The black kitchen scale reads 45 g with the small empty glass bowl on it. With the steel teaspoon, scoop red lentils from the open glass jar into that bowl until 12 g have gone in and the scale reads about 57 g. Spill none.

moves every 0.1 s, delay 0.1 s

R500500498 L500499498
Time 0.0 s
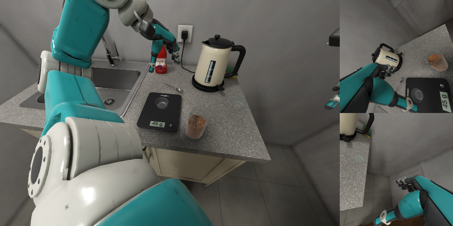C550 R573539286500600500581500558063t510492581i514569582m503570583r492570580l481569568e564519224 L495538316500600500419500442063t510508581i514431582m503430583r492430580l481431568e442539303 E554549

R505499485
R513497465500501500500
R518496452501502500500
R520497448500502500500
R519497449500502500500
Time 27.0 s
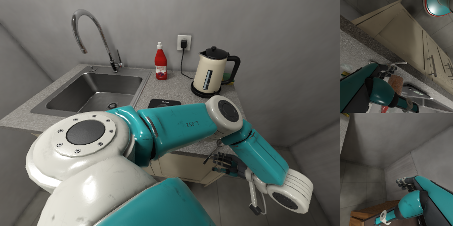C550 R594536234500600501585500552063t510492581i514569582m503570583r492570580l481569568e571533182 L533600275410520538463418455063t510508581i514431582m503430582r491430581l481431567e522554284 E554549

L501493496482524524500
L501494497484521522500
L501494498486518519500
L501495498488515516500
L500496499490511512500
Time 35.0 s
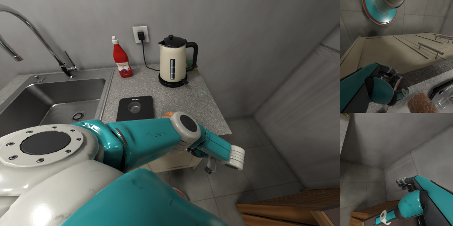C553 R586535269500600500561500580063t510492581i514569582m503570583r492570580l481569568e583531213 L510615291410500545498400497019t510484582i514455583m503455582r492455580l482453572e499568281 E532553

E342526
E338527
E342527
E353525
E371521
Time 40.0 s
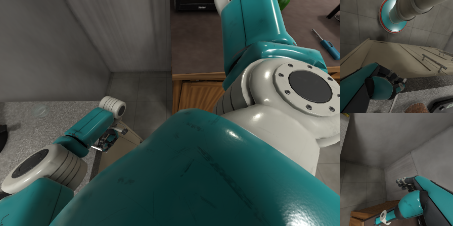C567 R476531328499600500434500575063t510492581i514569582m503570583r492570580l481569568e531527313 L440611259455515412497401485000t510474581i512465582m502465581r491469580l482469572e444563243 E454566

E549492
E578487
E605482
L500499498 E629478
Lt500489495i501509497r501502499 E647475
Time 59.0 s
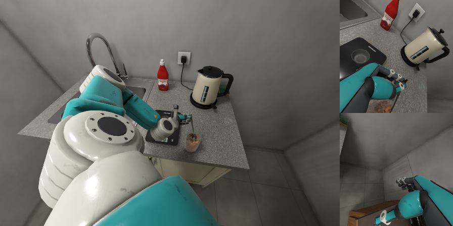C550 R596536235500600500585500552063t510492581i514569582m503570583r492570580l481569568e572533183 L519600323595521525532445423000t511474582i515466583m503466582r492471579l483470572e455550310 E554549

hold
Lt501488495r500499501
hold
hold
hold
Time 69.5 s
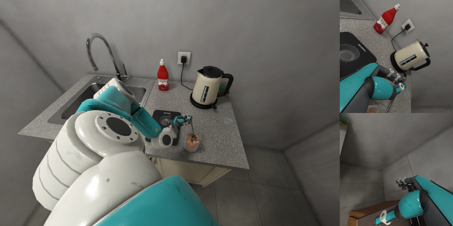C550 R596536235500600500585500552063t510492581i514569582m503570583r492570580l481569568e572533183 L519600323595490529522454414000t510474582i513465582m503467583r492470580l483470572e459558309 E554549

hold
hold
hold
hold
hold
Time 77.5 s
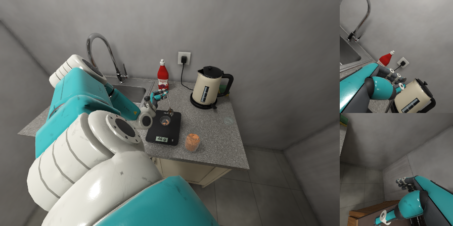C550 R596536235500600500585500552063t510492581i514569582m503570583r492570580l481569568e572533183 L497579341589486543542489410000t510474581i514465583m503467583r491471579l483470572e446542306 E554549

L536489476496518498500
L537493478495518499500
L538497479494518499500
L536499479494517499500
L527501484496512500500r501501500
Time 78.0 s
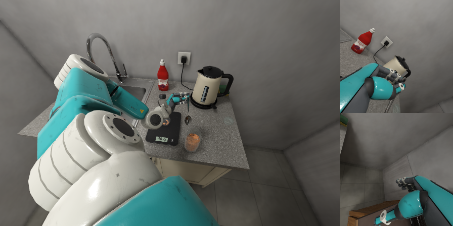C550 R596536235500600500585500552063t510492581i514569582m503570583r492570580l481569568e572533183 L519576327599486511507478403000t510474581i514465583m503467583r491471579l483470572e448544307 E554549

L516505490499507500500
L507519492502503500500
L502533492504501500500
L499537494504500500500
L499534495503500500500
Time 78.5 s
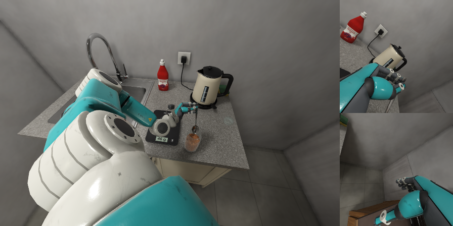C550 R596536235500600500585500552063t510492581i514569582m503570583r492570580l481569568e572533183 L523585323599486504501480402000t510474581i514465583m503467583r492470580l483470572e452551308 E554549

L499527496
L499520498499500500500e511513499
L499512498498500500500
L500506498497500500500
L499503498495500500500
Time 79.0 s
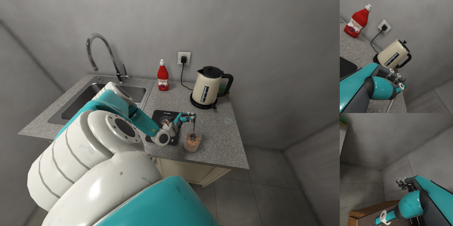C550 R596536235500600501585500552063t510492581i514569582m503570583r492570580l481569568e572533183 L523597322599486504501480402000t510474581i514465583m503467583r492471580l483470572e457560307 E554549

L499502498493500500500
L499502498492500500500
L499503499492500500500
L499503501491500500500
L500501502491500500500
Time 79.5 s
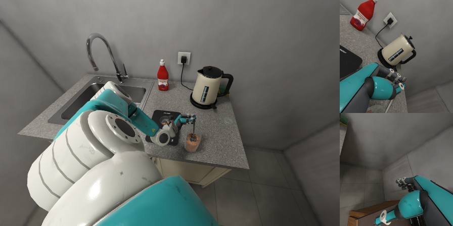C550 R596536235500600500585500552063t510492581i514569582m503570583r492570580l481569568e572533183 L523599321599487505501467406000t510474581i514465583m503467583r492470580l483470572e457560307 E554549

L500500503490500500500
L499499504490500500500
L499499506489500500500
L499499507488500500500
L499500507488500500500
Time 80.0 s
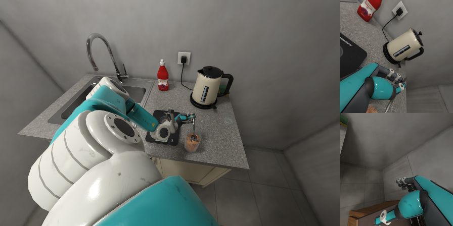C550 R596536235500600500585500552063t510492581i514569582m503570583r492570580l481569568e572533183 L523599324599489508501449414000t510474581i514465583m503467583r492470580l483470572e456557308 E554549

L499500507488500499500
L499500507488500500500
L499501507489500500500
L500502506489500500500
L500502506489500500500
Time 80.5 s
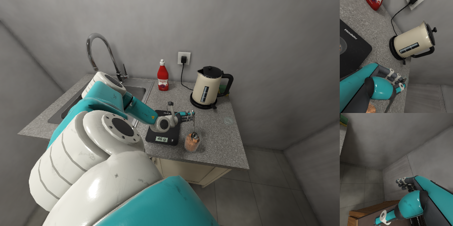C550 R596536235500600500585500552063t510492581i514569582m503570583r492570580l481569568e572533183 L523600329599491510501431427000t510474581i514465583m503467583r492470580l483470572e454554308 E554549

L499502508487500500500
L499503509485500500500
L499505509484500500500
L499506509483500499500
L499505508482500499500
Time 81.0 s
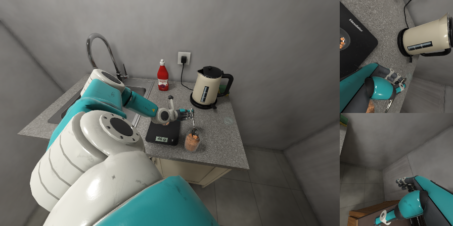C550 R596536235500600500585500552063t510492581i514569582m503570583r492570580l481569568e572533183 L524603334599494512501413451000t510474581i514465583m503467583r492470580l483470572e454552309 E554549

L499503506482500500500
L499499504483500500500
L499496502486500500500
L499496501492500500500t501489496r501503498
L499498500
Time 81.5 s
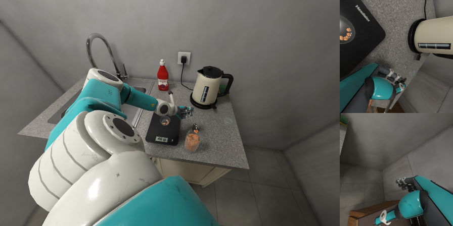C550 R596536235500600500585500552063t510492581i514569582m503570583r492570580l481569568e572533183 L523603337599498513502403475000t510474581i514465583m503467583r492470580l483470572e454551309 E554549

hold
Lr500501499
hold
hold
hold
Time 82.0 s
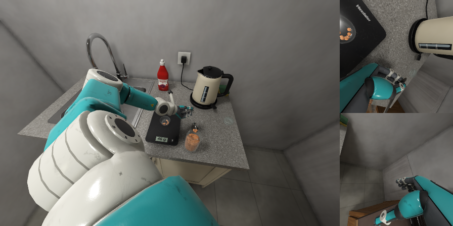C550 R596536235500600500585500552063t510492581i514569582m503570583r492570580l481569568e572533183 L523603337599498513502403476000t511474582i514465583m503467583r492470580l483470572e453551309 E554549

hold
hold
hold
L489500505499497500500
L478502512498493500500
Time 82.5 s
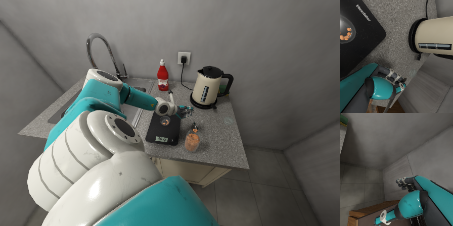C550 R596536235500600500585500552063t510492581i514569582m503570583r492570580l481569568e572533183 L523603337599498514502403476000t511474582i514465583m503467583r492470580l483470572e453551309 E554549

L471502516498490499500
L467502518499488499500
L463504520499487500500
L460506521500486500500
L458508522501485500500
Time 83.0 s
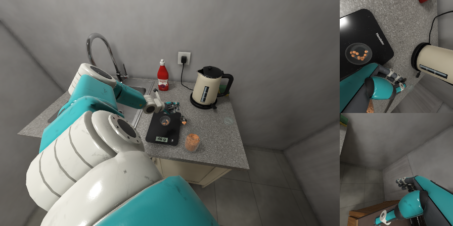C550 R596536235500600500585500552063t510492581i514569582m503570583r492570580l481569568e572533183 L506605348594498534506402479000t511474582i514465583m503467583r492470580l483470572e450548308 E554549

L457511522501485500500
L457513522501485501500
L458515521501484501500
L460518520501485501500
L464519517503487502500
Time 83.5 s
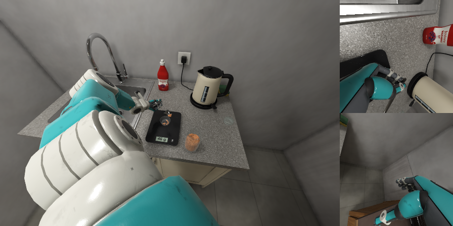C550 R596536235500600500585500552063t510492581i514569582m503570583r492570580l481569568e572533183 L483612362581498559513403480000t511474582i514465583m503467583r492470580l483470572e450551307 E554549

L477515510506491504500
L490508503509496506500
L498501498512499508500
L501495496514499509500
L502490495515499510500t500488495r500501500
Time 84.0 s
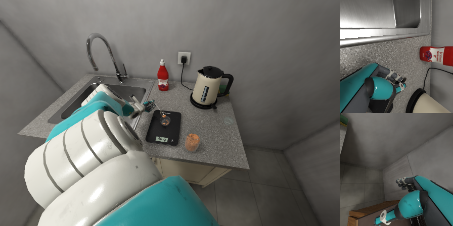C550 R596536235500600500585500552063t510492581i514569582m503570583r492570580l481569568e572533183 L475618366575495566524409467000t511474582i514465583m503467583r492470580l483470572e453560305 E554549

L503488494515500511500
L504487493515500511500
L504486492516500511500
L505486491516500511500
L505486491515500511500
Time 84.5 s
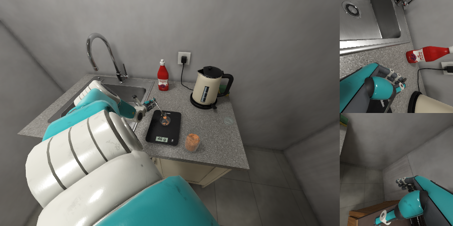C550 R596536235500600500585500552063t510492581i514569582m503570583r492570580l481569568e572533183 L477611363575491565540428443000t510474582i514465583m503467583r491470580l483470572e450557305 E554549

L505486490515500510500
L506486489515500510500
L507487488515500511500
L507487487515500511500
L508488486515500510500
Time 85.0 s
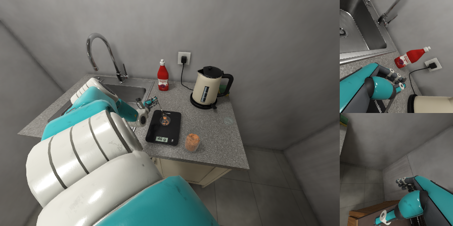C550 R596536235500600500585500552063t510492581i514569582m503570583r492570580l481569568e572533183 L480604358577488562552456427000t510474582i514465583m503467583r492470580l483470572e449556305 E554549

L509489486515500510500
L509491485516500510500
L509492485515500510500
L508494486513500509500e505505501
L506495488511501507500
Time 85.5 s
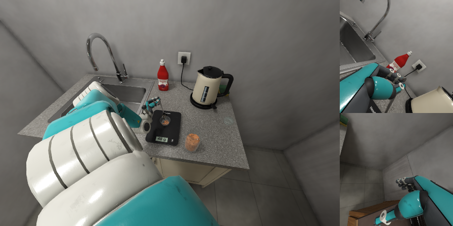C550 R596536235500600500585500552063t510492581i514569582m503570583r492570580l481569568e572533183 L485599351580485559557487419000t510474582i514465583m503467583r492470580l483470572e449558304 E554549

L504496493506501504500
L501493497
L500477497
L502462495499500499500
L512460487497502498500
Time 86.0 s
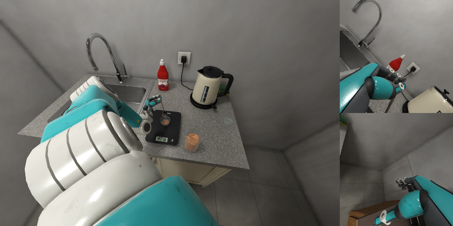C550 R596536235500600500585500552063t510492581i514569582m503570583r492570580l481569568e572533183 L487592348581485557557496418000t510474582i514465583m503467583r492470580l483470572e449555305 E554549

L523465478496504497500
L531472471496505497500t500489495r501502499
L535479468496506497500
L537486468495507496500
L536491470495507496500
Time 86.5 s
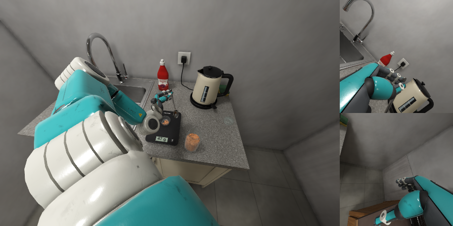C550 R596536235500600500585500552063t510492581i514569582m503570583r492570580l481569568e572533183 L501577335584486552550487414000t510474581i514465583m503467583r492470580l483470572e447544307 E554549

L534495472495506497500
L531499475495506497500
L521503483496504498500
L511508490
L505521493502501501500
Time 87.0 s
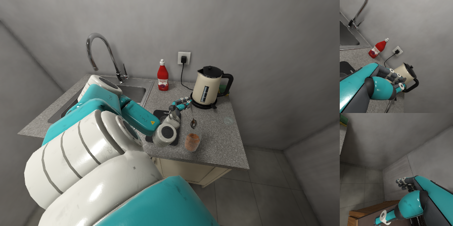C550 R596536235500600500585500552063t510492581i514569582m503570583r492570580l481569568e572533183 L516576323588486545541477412000t510474581i514465583m503467583r492470580l483470572e452555307 E554549

L502534493505501502500
L501537494504500502500
L501533496502500501500
L500526497
L499519498499500500500
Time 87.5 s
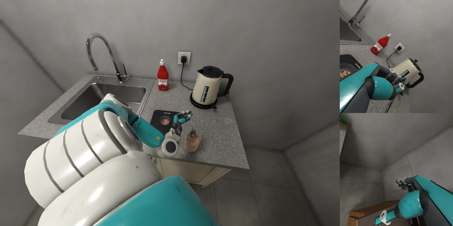C550 R596536235500600501585500552063t510492581i514569582m503570583r492570580l481569568e572533183 L518593321589485544541483410000t510474581i514465583m503467583r492470580l483470572e456567303 E554549

L499511498497500499500
L499505499496500498500
L500502498495500498500
L500502498494500497500
L500503499493500497500
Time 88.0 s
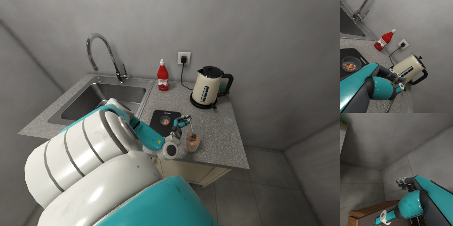C550 R596536235500600501585500552063t510492581i514569582m503570583r492570580l481569568e572533183 L518598320588486545541476412000t511474581i514465583m503467583r492471580l483470572e457570301 E554549

L499503500493500497500
L498502501492500496500
L498501502492500496500
L497500503491500496500
L497499504490500495500
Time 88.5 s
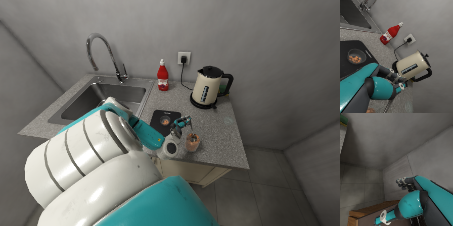C550 R596536235500600501585500552063t510492581i514569582m503570583r492570580l481569568e572533183 L518599321587487547539461416000t511474581i514465583m503467583r492470580l483470572e456569302 E554549

L496499505490500495500
L496499506489500495500
L496500506489500495500t501489496
L496500507489500495500
L496500507489500495500
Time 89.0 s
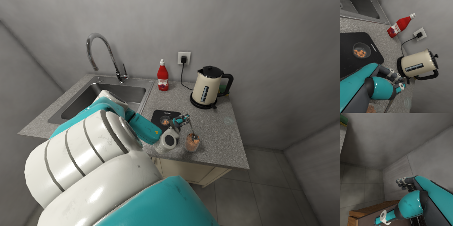C550 R596536235500600501585500552063t510492581i514569582m503570583r492570580l481569568e572533183 L516599325586489549534440428000t511474581i514465583m503467583r492470580l483470572e454563304 E554549

L496501506490500495500
L496502505490500495500
L496502506490500495500
L495503507489500495500
L495504508487500494500
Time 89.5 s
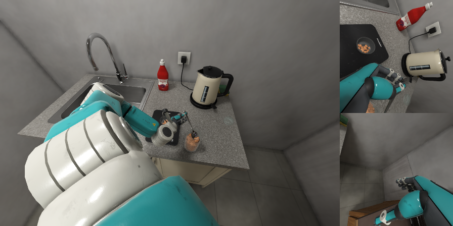C550 R596536235500600501585500552063t510492581i514569582m503570583r492570580l481569568e572533183 L514601329585492551528424441000t511474582i514465583m503467583r492470580l483470572e452558306 E554549

L495505508485500493500
L495505508484500493500
L495504507484500493500
L496503506484500493500
L497499504485500493500
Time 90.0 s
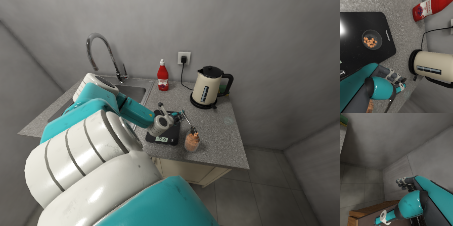C550 R596536235500600500585500552063t510492581i514569582m503570583r492570580l481569568e572533183 L512604333585497553517407467000t511474582i514465583m503467583r492470580l483470572e450552307 E554549

L498496502488500494500
L499496500493500496500
L499498499
hold
hold
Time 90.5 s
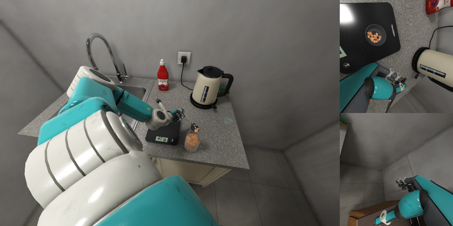C550 R596536235500600500585500552063t510492581i514569582m503570583r492570580l481569568e572533183 L512603334584498553511403478000t511474582i514465583m503467583r492470580l483470572e449549307 E554549

hold
hold
hold
L493502504496500499500
L486505511493500497500
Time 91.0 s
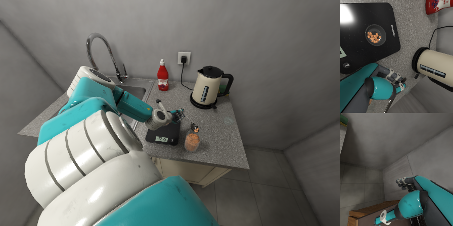C550 R596536235500600500585500552063t510492581i514569582m503570583r492570580l481569568e572533183 L511603335584499553511403480000t511474582i514465583m503467583r492470580l483470572e449548307 E554549

L480506516494499497500
L477505518495499497500
L474504522497499498500
L470505526499498500500
L467508529500498500500
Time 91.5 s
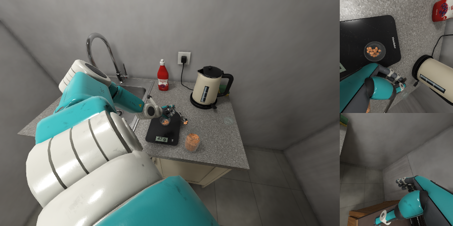C550 R596536235500600500585500552063t510492581i514569582m503570583r492570580l481569568e572533183 L499606347583500555508401487000t511474582i514465583m503467583r492470580l483470572e448545307 E554549

L464512532501498500500
L463516533502498501500
L465518531502498501500
L473517524502498501500
L481514516502498501500
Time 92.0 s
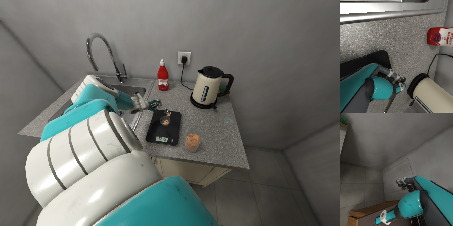C550 R596536235500600500585500552063t510492581i514569582m503570583r492570580l481569568e572533183 L482615364582499558509402485000t511474582i514465583m503467583r492470580l483470572e451557305 E554549

L484513513502499502500
L489508508506500504500m500503499
L496502503511500506500
L498497499514499507500
L499492496516499508500
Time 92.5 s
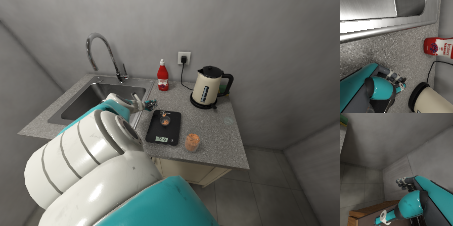C550 R596536235500600500585500552063t510492581i514569582m503570583r492570580l481569568e572533183 L477619368582497558515405473000t511474582i514465583m503467583r492470580l483470572e458567303 E554549

L501489494516499509500
L502487494516500509500
L503486493516500509500e488493497
L504486492517500510500
L504485491517500510500
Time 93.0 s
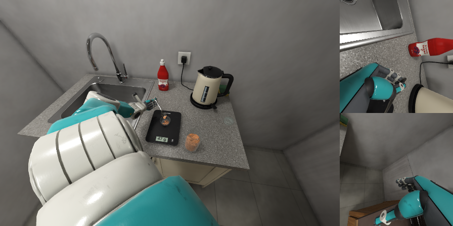C550 R596536235500600500585500552063t510492581i514569582m503570583r492570580l481569568e572533183 L479613366582492557529420447000t511474582i514465583m503467583r492470580l483470572e450563302 E554549

L504485491517500509500
L504486490517500509500
L504486489516500509500
L505487488516500509500
L506487487517500509500
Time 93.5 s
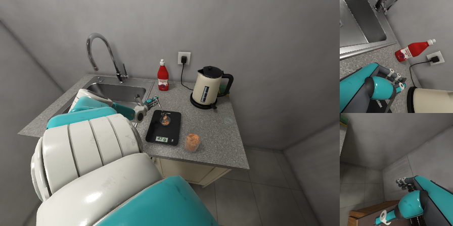C550 R596536235500600500585500552063t510492581i514569582m503570583r492570580l481569568e572533183 L481606361583489554540446426000t511474582i514465583m503467583r492470580l483470572e446560300 E554549

L506488486517500509500
L506489485516500509500
L507490484516500509500
L508491484516500509500
L508492485515500508500
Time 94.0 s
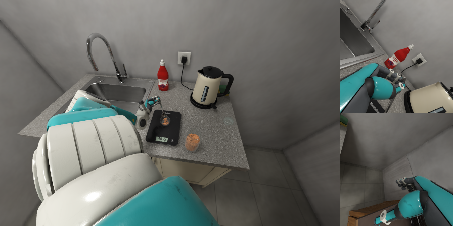C550 R596536235500600500585500552063t510492581i514569582m503570583r492570580l481569568e572533183 L485601354585487550547478415000t511474582i514465583m503467583r492470580l483470572e444560299 E554549

L506494486513500507500
L504495489509500505500
L502496494504500502500
L500485498
L500466498500501499500m500504498r500501499
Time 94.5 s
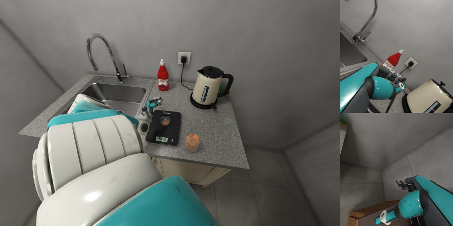C550 R596536235500600500585500552063t510492581i514569582m503570583r492570580l481569568e572533183 L487598349586486548548496413000t511474582i514465583m503467583r492470580l483470572e444562298 E554549

L508460492498505498500
L520465485496511498500
L527472480496515498500
L530479478496517499500
L531483478496518499500
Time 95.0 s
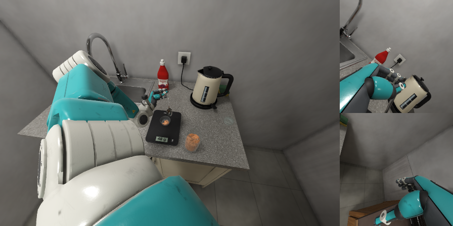C550 R596536235500600500585500552063t510492581i514569582m503570583r492570580l481569568e572533183 L496581343593486534533490406000t511474582i514465583m503467583r492470580l483470572e448541308 E554549

L532487479497518499500
L533490479497518499500
L534494480495518499500
L535498480494518500500e493514496
L536499481495518500500e481533488
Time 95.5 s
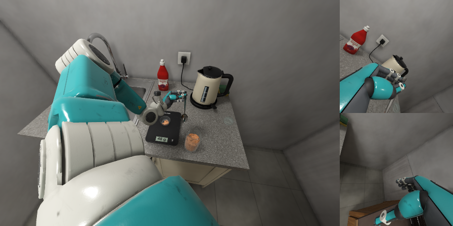C550 R596536235500600500585500552063t510492581i514569582m503570583r492570580l481569568e572533183 L515576331599486503500482402000t511474582i514465583m503467583r492470580l483470572e452536310 E554549

L530499484496515500500e479543482
L519501488498510500500e487539483
L509513491501505500500
L503528493504502500500t500489496r499500500
L500536494504501500500
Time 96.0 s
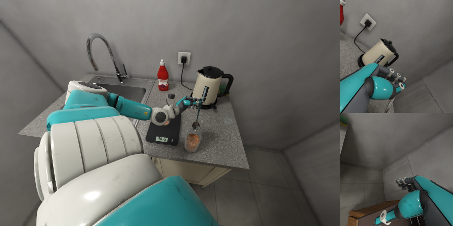C550 R596536235500600501585500552063t510492581i514569582m503570583r492570580l481569568e572533183 L526582323598486484481480404000t511474582i514465583m503467583r492470580l483470572e445559301 E554549

L499536494503500499500
L499531495
L499524496500500500500t499490496r501502499
L499515498498501501500
L498507498497500501500
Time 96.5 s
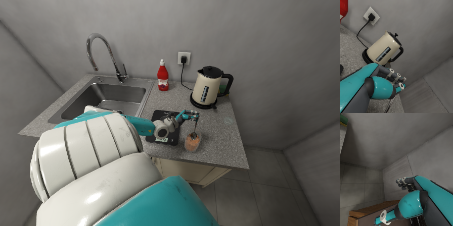C550 R596536235500600500585500552063t510492581i514569582m503570583r492570580l481569568e572533183 L526596322598486483481482404000t510474582i514465583m503467583r491470580l483470572e448569296 E554549

L498503498496500501500
L499502498494500501500
L499503498493500502500
L499503498492500502500
L499502500492500502500
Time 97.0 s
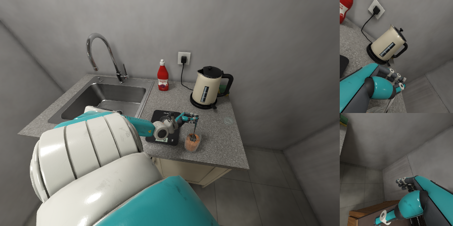C550 R596536235500600500585500552063t510492581i514569582m503570583r492570580l481569568e572533183 L526599321598487484481471406000t510474582i514465583m503467583r491470580l483470572e448570296 E554549

L500502501492500502500
L500501503491500502500
L500499504490500502500
L500498505489500502500
L501499506488500502500
